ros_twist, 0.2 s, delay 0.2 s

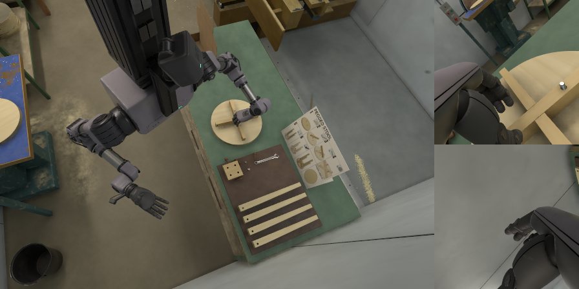R 310 -284 1374, 53 17 83, 81 18 -56, 96, tips 15 -12 123, 26 105 124, 5 106 125, -16 106 122, -40 102 103. L 142 463 967, -5 0 -100, 58 81 -2, 34, tips 15 -22 125, 23 -72 125, 5 -71 125, -13 -72 121, -33 -72 109. Base. Camera 581 -251 2409, -26 31 -92, 68 73 5

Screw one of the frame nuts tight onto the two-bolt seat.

right_twist: {linear: {x: 0.000, y: 0.000, z: 0.000}, angular: {x: 0.00, y: 0.00, z: 0.00}}
right_gripper: {position: 0.096}
right_thumb: {thumb_x: 0.000, thumb_y: 0.000, thumb_z: 0.000}
right_index: {index_x: 0.000, index_y: 0.000, index_z: 0.000}
right_middle: {middle_x: 0.000, middle_y: 0.000, middle_z: 0.000}
right_ring: {ring_x: 0.000, ring_y: 0.000, ring_z: 0.000}
right_little: {little_x: 0.000, little_y: 0.000, little_z: 0.000}
left_twist: {linear: {x: 0.000, y: 0.000, z: 0.000}, angular: {x: 0.00, y: 0.00, z: 0.00}}
left_gripper: {position: 0.067}
left_thumb: {thumb_x: 0.003, thumb_y: 0.069, thumb_z: -0.015}
left_index: {index_x: 0.007, index_y: -0.062, index_z: -0.013}
left_middle: {middle_x: 0.000, middle_y: 0.033, middle_z: -0.115}
left_ring: {ring_x: 0.003, ring_y: 0.063, ring_z: -0.167}
left_little: {little_x: 0.018, little_y: 0.103, little_z: -0.151}
cmd_vel: {linear: {x: 0.000, y: 0.000}, angular: {z: 0.00}}
